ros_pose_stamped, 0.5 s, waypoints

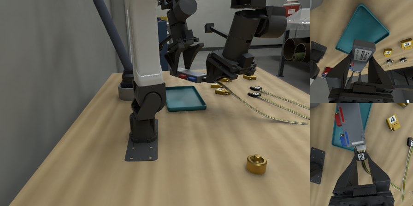R 259 -145 101, -16 29 -94, 87 49 0, 31. L 177 -11 92, 18 -34 -92, 88 48 0, 48. Camera 109 -791 282, -3 93 -37, 100 2 -5
right_pose: {position: {x: 0.2587, y: -0.1451, z: 0.1006}, orientation: {x: -0.497, y: -0.852, z: -0.085, w: 0.143}}
right_gripper: {position: 0.0309}
left_pose: {position: {x: 0.1771, y: -0.0115, z: 0.0916}, orientation: {x: 0.498, y: 0.845, z: -0.101, w: 0.166}}
left_gripper: {position: 0.0476}

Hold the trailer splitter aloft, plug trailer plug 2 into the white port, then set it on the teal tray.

right_pose: {position: {x: 0.2582, y: -0.1448, z: 0.0985}, orientation: {x: -0.499, y: -0.852, z: -0.083, w: 0.138}}
right_gripper: {position: 0.0260}
left_pose: {position: {x: 0.1777, y: -0.0126, z: 0.0903}, orientation: {x: 0.498, y: 0.846, z: -0.100, w: 0.163}}
left_gripper: {position: 0.0373}
